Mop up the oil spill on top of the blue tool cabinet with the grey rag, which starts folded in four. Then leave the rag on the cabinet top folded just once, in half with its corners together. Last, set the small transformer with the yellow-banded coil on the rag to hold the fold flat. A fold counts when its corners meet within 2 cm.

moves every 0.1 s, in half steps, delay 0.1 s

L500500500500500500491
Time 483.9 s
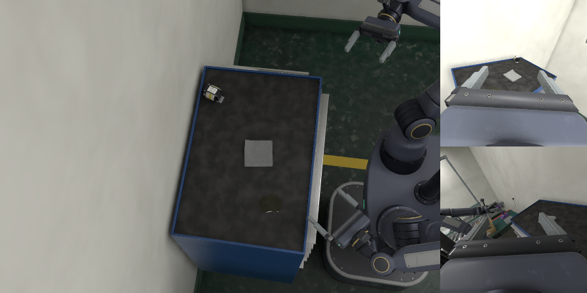C567 R585836460441507419424531558110e680826458 L548860349435507576576493565110e653817308

L491506513491500506500
L477514533475500515483
L465522548462500520500
L461524556455500524474
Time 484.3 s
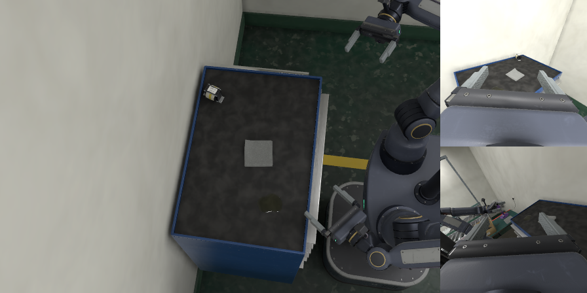C567 R585836460441507419425531558110e680826458 L544863355434513574576510565096e650816305

L460528560451504527500
R500498498 L458530562446506530492
L458530562442508531500
L458528562440510530491
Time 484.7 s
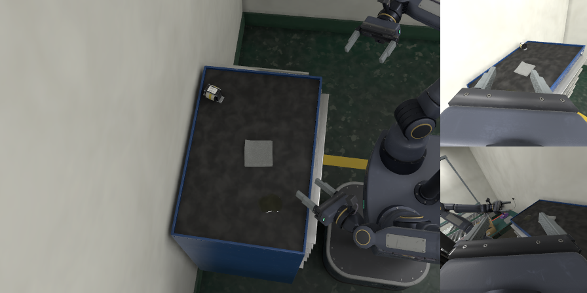C567 R585836460441507419425531558110e680826458 L536868366433525570573543554076e640814302

L463526557443512527500
L466524552446514524500
L470522543452514523500
L480514528467510515500
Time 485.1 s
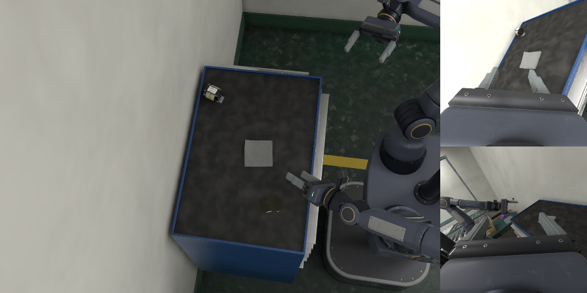C567 R585836460441507419425531558110e680826458 L528873378433539563565572524067e625812301

L494506510e488496509
Le505496511
hold
Le507496511
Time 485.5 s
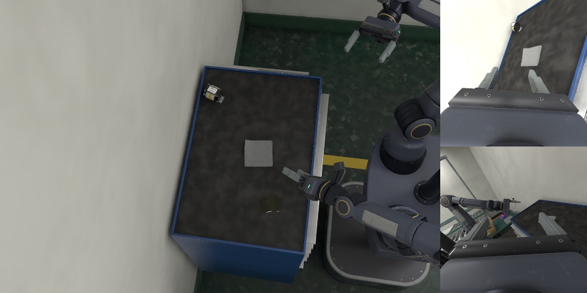C567 R585836460441507419425531558110e680826458 L526874380433543561563577515067e619811303

hold
Le508494516
Le509494518
Le512494524
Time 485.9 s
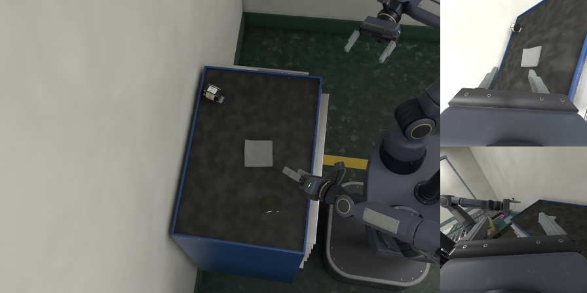C567 R585836460441507419425531558110e680826458 L526874380433543561563577515067e621810306

Le513494526
Le515492533
Le519492543
Le522492554
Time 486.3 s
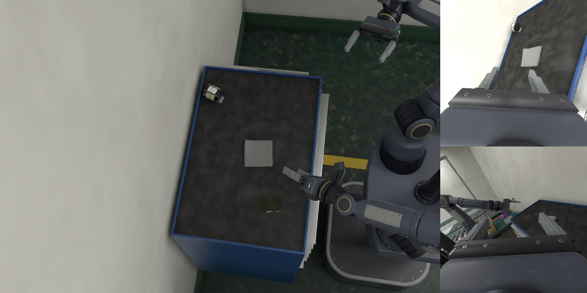C567 R585836460441507419425531558110e680826458 L527874380433543561563577515067e624808313

Le525492566
L492504510489506505491e514492579
L477516533463516516500e489494585
L463524551442524523483e474498602
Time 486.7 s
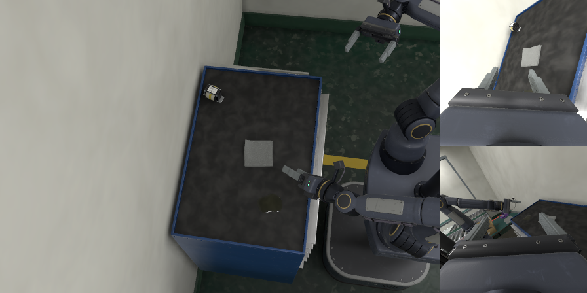C567 R585836460441507419425531558110e680826458 L525875382434545560561579508067e627807324

L459528558434528525500e478508623
L462528559434532523474e484520638
L463528559433536521500
L461528557435538519466
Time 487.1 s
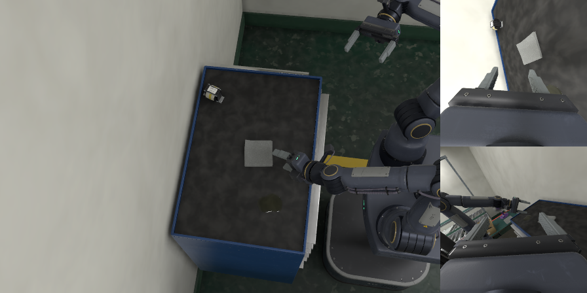C567 R585836460441507419425531558110e680826458 L517881395437560550543580458063e622809348

L462528555438538516500
L463528551439540513489
L467530548443542510500
L469532539447542509500
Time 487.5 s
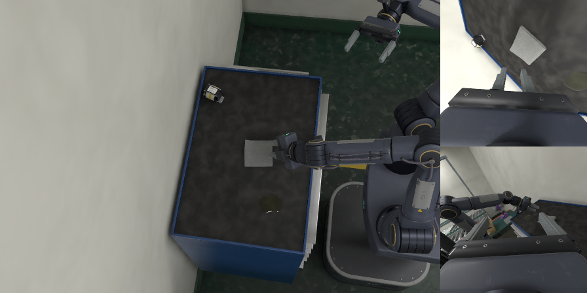C567 R585836460441507419425532558110e680826458 L509887406442573536518555418030e617818373

L470540535450542507500
L472546526453540504500
L477552516457538503500
L481554507461538502500
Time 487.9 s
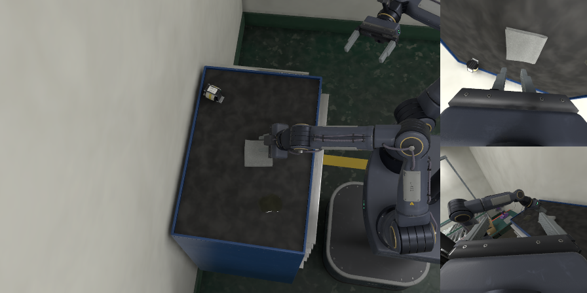C567 R585836460441507419425532558110e680826458 L502898414449583523486519403030e606829386

L482552503465536501500
L488542501475526498500
L494522500487514499500
L500504498
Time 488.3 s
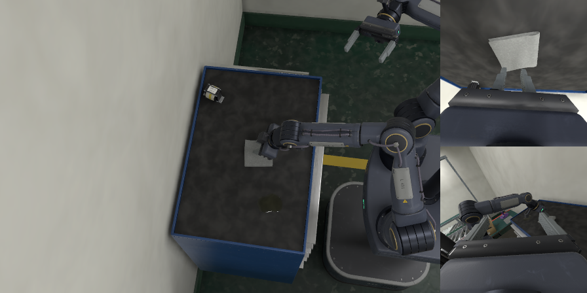C567 R584836460441507419425532558110e680826458 L499907414454587516468501405030e601833389

hold
hold
hold
hold
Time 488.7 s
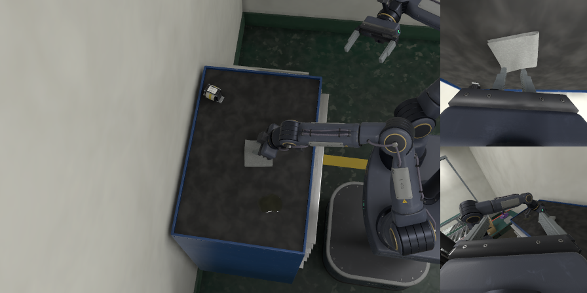C567 R585836460441507419425532557110e680826458 L499907414453587517467500406030e600833389

L503496497
hold
hold
hold
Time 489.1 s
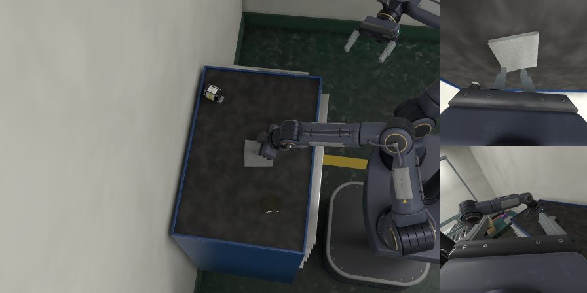C567 R585836460441507419425532557110e680826458 L500906414453587517467501406030e601833389

L503516495
L504534493
L506542490
L504538493
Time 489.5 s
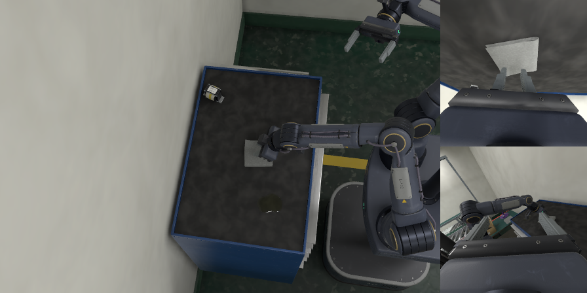C567 R585836460441507419425532557110e680826458 L500912413453587517467501406030e600834390

L503530495
L501526498
L501512498
L503510497
